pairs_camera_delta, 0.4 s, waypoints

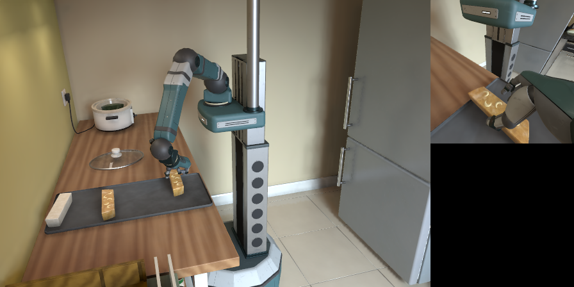R -159 125 1414, -31 63 71, 86 -13 49, 40, tips 15 9 124, 15 85 125, 6 43 74. Base. Camera 711, -4 -92 -38

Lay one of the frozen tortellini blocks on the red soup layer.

position x=+1 y=+27 z=+11 grip=+1 thumb thumb_x=+0 thumb_y=+0 thumb_z=+0 index index_x=+0 index_y=+0 index_z=+0 middle middle_x=+0 middle_y=+0 middle_z=+0 | base forward=+0 left=+0 turn_left=+0.0
